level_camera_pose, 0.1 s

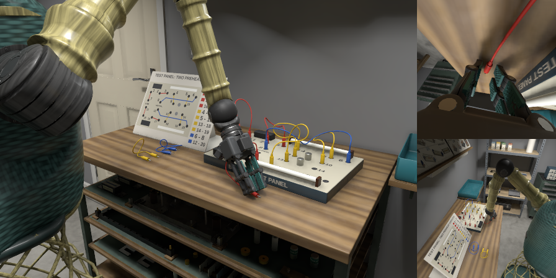R 118 412 792, 35 78 -51, 83 0 56, 26. Base. Camera 441, -1 33 95, 100 2 0
R529603448535578449583500556026 B500500500

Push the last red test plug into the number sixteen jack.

R530603448535578449583500556016
